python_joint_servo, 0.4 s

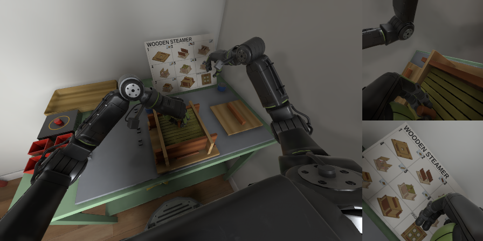R joints 44 48 -14 101 45 -75 5, 589 -358 194, 33 -8 -94, 93 21 31, 28, tips 15 25 125, 23 68 125, 7 68 126, -10 41 66, -22 39 60. L joints 59 8 -54 97 81 -80 -44, 392 -120 126, 14 -20 -97, 43 89 -13, 5, tips 15 -38 123, 26 -59 125, 6 -56 124, -10 -43 56, -22 -41 51. Torso joints 377. Base. Head -19 51. Camera 95 -27 521, 60 -21 -77, -33 -94 0
right.servo_j([0.766, 0.829, -0.240, 1.764, 0.792, -1.313, 0.080])
right.gripper.move(0.028)
right.move_thumb(0.015, 0.025, 0.125)
right.move_index(0.023, 0.068, 0.125)
right.move_middle(0.007, 0.068, 0.126)
right.move_ring(-0.010, 0.041, 0.066)
right.move_little(-0.022, 0.039, 0.060)
left.servo_j([1.036, 0.133, -0.935, 1.694, 1.409, -1.402, -0.773])
left.gripper.move(0.005)
left.move_thumb(0.015, -0.038, 0.123)
left.move_index(0.026, -0.059, 0.125)
left.move_middle(0.006, -0.056, 0.124)
left.move_ring(-0.010, -0.043, 0.056)
left.move_little(-0.022, -0.041, 0.051)
torso.move(0.377)
base.move(0.000, 0.000, 0.000)
head.move(-0.334, 0.882)

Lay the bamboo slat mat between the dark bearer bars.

right.servo_j([0.766, 0.829, -0.240, 1.765, 0.792, -1.314, 0.081])
right.move_thumb(0.015, 0.026, 0.125)
right.move_little(-0.021, 0.039, 0.060)
left.servo_j([1.058, 0.085, -0.971, 1.574, 1.435, -1.453, -0.771])
left.gripper.move(0.000)
left.move_thumb(0.017, -0.054, 0.116)
left.move_index(0.021, -0.043, 0.118)
left.move_middle(0.006, -0.052, 0.122)
left.move_little(-0.021, -0.041, 0.052)
head.move(-0.333, 0.882)
